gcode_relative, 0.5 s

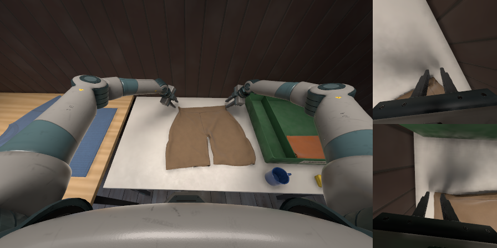R 805 -315 42, 35 25 -90, -94 5 -35, 36. L 804 83 41, 35 -24 -90, 80 -42 43, 36. Base. Head 0 54. Camera 131 -1 728, 58 0 -82, 0 -100 0

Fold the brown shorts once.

T1 G91 G1 X1.6 Y-2.6 Z23.4 A-0.3 B1.4 C-2.5 S35.8
T2 G91 G1 X2.4 Y4.5 Z24.6 A5.6 B-0.9 C-5.8 S35.6
